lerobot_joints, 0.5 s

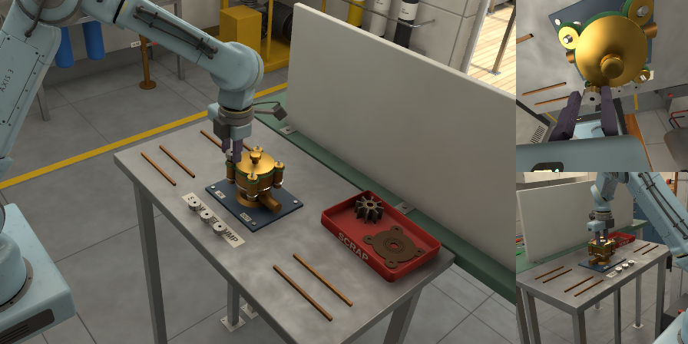R joints -18 34 -50 97 9 73 123, 547 -137 117, 0 0 -100, -8 -100 0, 31. Torso joints 479. Base. Camera 31 -811 717, 52 61 -60, 78 -63 4
{"j1.pos": -17.6, "j2.pos": 34.5, "j3.pos": -49.6, "j4.pos": 97.3, "j5.pos": 9.1, "j6.pos": 72.9, "j7.pos": 122.9, "grip.pos": 43, "t1.pos": 478.9, "forward.pos": 0.0, "left.pos": 0.0, "turn_left.pos": 0.0}

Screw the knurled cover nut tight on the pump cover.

{"j1.pos": -14.1, "j2.pos": 33.4, "j3.pos": -44.3, "j4.pos": 96.2, "j5.pos": 6.1, "j6.pos": 72.2, "j7.pos": 109.7, "grip.pos": 47, "t1.pos": 478.9, "forward.pos": 0.1, "left.pos": 0.0, "turn_left.pos": 0.0}
